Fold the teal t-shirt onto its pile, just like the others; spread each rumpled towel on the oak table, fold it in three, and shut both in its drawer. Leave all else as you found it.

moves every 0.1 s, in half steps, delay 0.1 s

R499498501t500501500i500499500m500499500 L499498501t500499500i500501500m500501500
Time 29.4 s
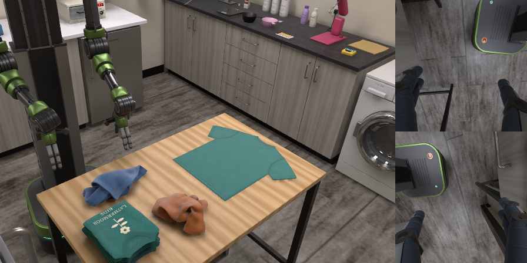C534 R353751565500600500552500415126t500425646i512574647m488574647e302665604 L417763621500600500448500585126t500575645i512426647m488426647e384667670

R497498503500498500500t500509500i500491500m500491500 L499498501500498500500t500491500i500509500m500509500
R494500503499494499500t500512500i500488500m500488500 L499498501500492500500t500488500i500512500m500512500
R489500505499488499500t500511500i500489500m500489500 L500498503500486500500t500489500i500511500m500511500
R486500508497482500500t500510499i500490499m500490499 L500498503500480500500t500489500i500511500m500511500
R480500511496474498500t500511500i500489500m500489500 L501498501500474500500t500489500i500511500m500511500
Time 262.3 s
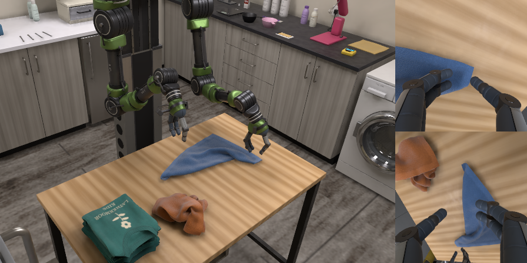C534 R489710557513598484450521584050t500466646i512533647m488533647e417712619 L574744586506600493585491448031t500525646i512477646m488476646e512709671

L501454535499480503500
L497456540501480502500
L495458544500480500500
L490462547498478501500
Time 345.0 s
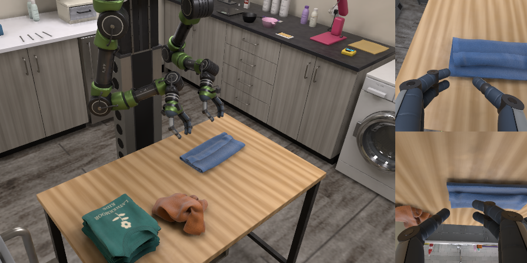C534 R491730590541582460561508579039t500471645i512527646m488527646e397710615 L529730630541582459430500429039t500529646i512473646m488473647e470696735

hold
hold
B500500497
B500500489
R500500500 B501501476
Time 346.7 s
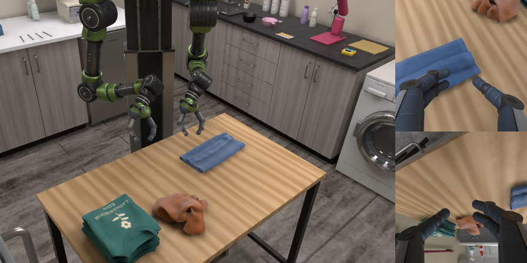C534 R447730577515582445593508537039t500471645i512527646m488527646e379710647 L500730592515582444403500475039t500529646i512473646m488473647e503696713

B501501457
B501501469
B501501482
hold
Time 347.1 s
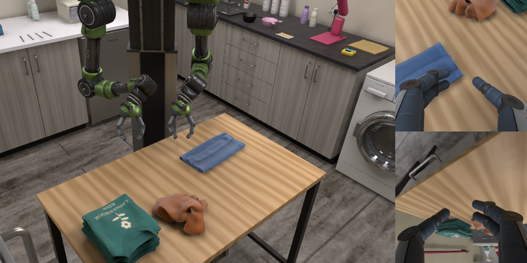C534 R435730578508582443597508524039t500471645i512527646m488527646e377710656 L489730586507582443401500488039t500529646i512473646m488473647e509696704

hold
hold
hold
R491500501499502496500
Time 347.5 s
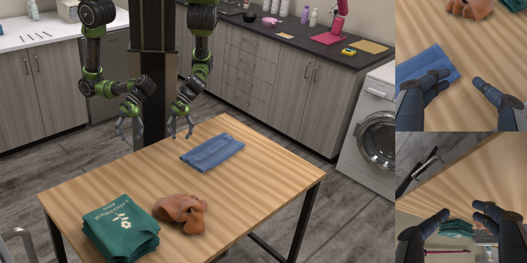C534 R435730578507582443597508523039t500471645i512527646m488527646e377710656 L489730585506582443401500489039t500529646i512473646m488473647e510696704

R482502503501504492500
R468504502498508487500
R457506503500512481500
R444508503499514477500
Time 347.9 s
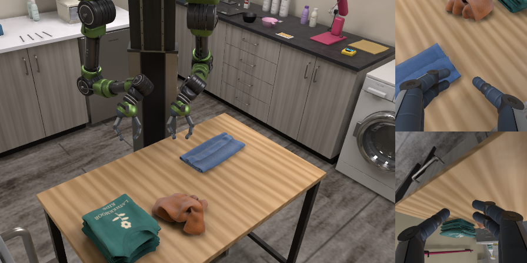C534 R432730578509582443598503520039t500471645i512527646m488527646e375710658 L489730585506582443401500489039t500529646i512473646m488473647e510696704

R438510503499516472500
R436512504499518472500
R435512506497518472500
R435516506497518470500
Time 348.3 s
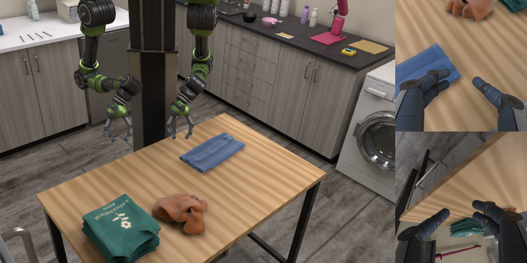C534 R422732578516579441599489512039t500471645i512527646m488527646e369706668 L489730585506582443401500489039t500529646i512473646m488473647e510696704

R435518506497518470500
R437522505497518470500
R437524505499518470500
R439530505499518470500
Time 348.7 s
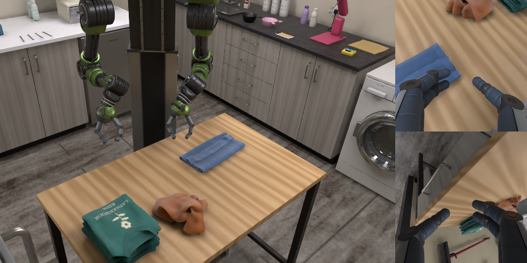C534 R412735579523575439596473503039t500471645i512527646m488527646e368701682 L489730585507582443401500489039t500529646i512473646m488473647e510696704

R439532505499518470500
R441538506500518466500
R444542505501516465500
R448544504502514463500
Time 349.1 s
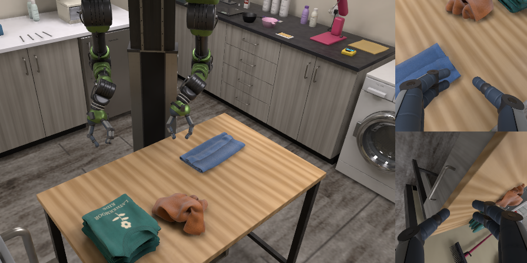C534 R403740580530571437590457494039t500471645i512527646m488527646e380696696 L489730585507582443401500489039t500529646i512473646m488473647e510696704

R461532502499510472500
hold
hold
hold
